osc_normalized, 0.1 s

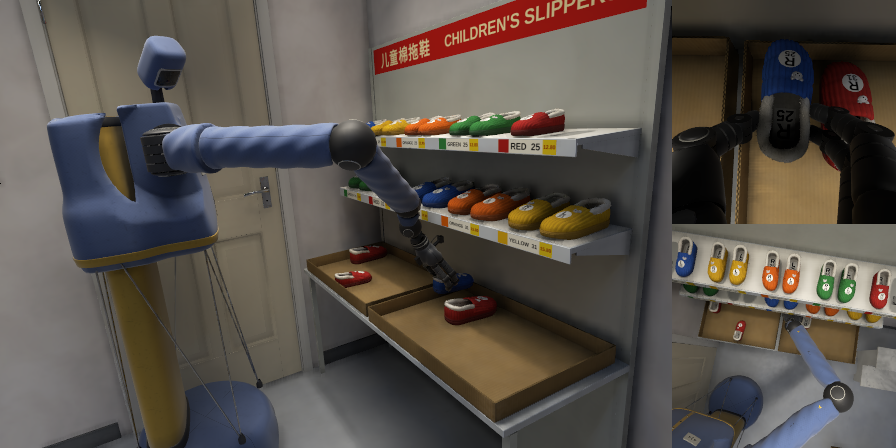R 929 -308 106, 49 4 -87, 7 -100 0, 54, tips 0 -38 176, 15 39 178, -15 38 178. Base. Camera 171 -1548 729, 27 93 -26, 95 -31 -9

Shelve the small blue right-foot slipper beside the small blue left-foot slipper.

[-0.002, 0.001, 0.047, 0.002, -0.005, 0.000, 0.49, 0.000, 0.000, 0.000, 0.000, 0.000, 0.000, 0.000, 0.000, 0.000, 0.000, 0.000, 0.000]
